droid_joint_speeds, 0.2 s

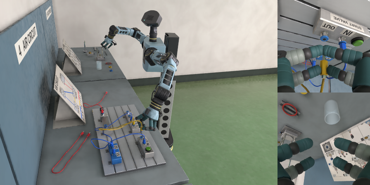R joints 112 70 -94 120 75 -95 -12, 488 -326 1043, 43 -26 -87, 52 86 0, 29, tips 19 -23 109, 19 23 109, -19 23 109, -19 -23 109. L joints 50 117 -94 55 -26 44 44, 172 849 920, 44 33 -84, -61 79 0, 0, tips 19 4 109, 19 -6 110, -19 -11 108, -19 12 108. Torso joints 642. Base. Camera 254 1720 1586, -5 -89 -45, -100 4 4

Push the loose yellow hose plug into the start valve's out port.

[0.00, 0.00, 0.00, 0.00, 0.00, 0.00, 0.00, 0.74, 0.000, 0.000, 0.000, 0.000, 0.000, 0.000, 0.000, 0.000, 0.000, 0.000, 0.000, 0.000, 0.03, -0.01, -0.04, -0.01, 0.01, -0.01, -0.02, 1.00, 0.000, 0.000, 0.000, 0.000, 0.000, 0.000, 0.000, 0.000, 0.000, 0.000, 0.000, 0.000, 0.000, 0.000, 0.000, 0.00]
